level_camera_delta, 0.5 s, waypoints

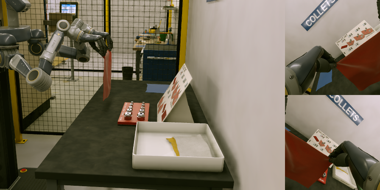R -204 220 1565, 47 88 1, 88 -47 2, 0, tips 15 44 125, 23 52 126, 4 51 125, -13 47 122, -27 49 109. L -194 221 1781, 47 88 -5, -88 47 10, 0, tips 16 -42 125, 22 -51 126, 4 -48 126, -13 -47 121, -27 -49 109. Base. Camera 554, 1 27 96, 100 -2 0

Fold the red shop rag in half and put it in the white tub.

R500500500t502516494i498490496m501496498l500501500 L500500500t501483494i498510496m501505497l500500500 B547345500
